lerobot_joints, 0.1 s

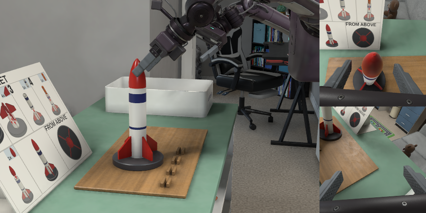R joints -32 59 50 134 -61 8 -128, 443 -268 263, 64 57 -52, 76 -57 32, 110. L joints 118 57 -105 130 -68 -23 -27, 517 167 267, 69 -9 -72, -13 -99 0, 75. Torso joints 714. Camera 262 1340 459, 17 -96 -24, -98 -18 0
{"right_j1.pos": -32.2, "right_j2.pos": 59.1, "right_j3.pos": 49.7, "right_j4.pos": 134.0, "right_j5.pos": -60.9, "right_j6.pos": 8.2, "right_j7.pos": -128.4, "right_grip.pos": 100, "left_j1.pos": 117.9, "left_j2.pos": 57.1, "left_j3.pos": -104.8, "left_j4.pos": 130.4, "left_j5.pos": -67.9, "left_j6.pos": -23.2, "left_j7.pos": -26.6, "left_grip.pos": 68, "t1.pos": 713.5}

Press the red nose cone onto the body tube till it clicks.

{"right_j1.pos": -32.4, "right_j2.pos": 59.0, "right_j3.pos": 49.4, "right_j4.pos": 134.0, "right_j5.pos": -60.6, "right_j6.pos": 8.0, "right_j7.pos": -128.8, "right_grip.pos": 100, "left_j1.pos": 125.0, "left_j2.pos": 58.3, "left_j3.pos": -101.5, "left_j4.pos": 133.9, "left_j5.pos": -74.2, "left_j6.pos": -15.2, "left_j7.pos": -22.0, "left_grip.pos": 68, "t1.pos": 715.7}
